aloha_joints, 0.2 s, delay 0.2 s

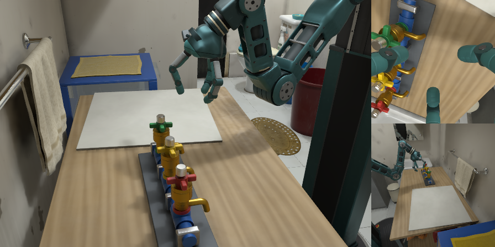R joints -1 37 122 -22 -112 -164, 540 -31 194, 17 -1 -98, -85 50 -16, 66, tips 0 -41 148, 36 21 149, -36 21 149. Torso joints 633. Base. Camera 968 602 504, -47 -75 -46, -85 53 0
[-0.022, 0.653, 2.130, -0.382, -1.956, -2.869, 0.45, 0.000, -0.041, 0.148, 0.036, 0.021, 0.149, -0.036, 0.021, 0.149, 0.633, 0.000, 0.000, 0.000]

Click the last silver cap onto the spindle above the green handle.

done
